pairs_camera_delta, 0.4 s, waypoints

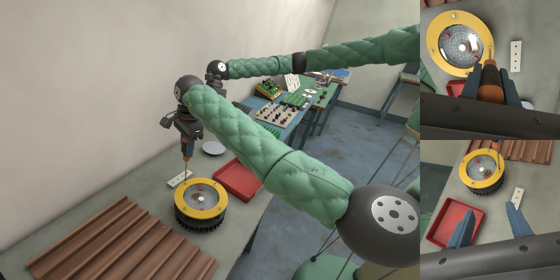R -5 -92 879, -16 96 -22, -99 -15 6, 50. L -77 37 727, -10 84 53, -54 -49 68, 27. Base. Camera 658, 9 -84 -53

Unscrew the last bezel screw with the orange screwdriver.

R: position x=+0 y=+0 z=+0 | L: position x=-1 y=+1 z=+0 rotation rx=-4.6 ry=+42.6 rz=+26.5 grip=-27 | base forward=+0 left=+0 turn_left=+0.0
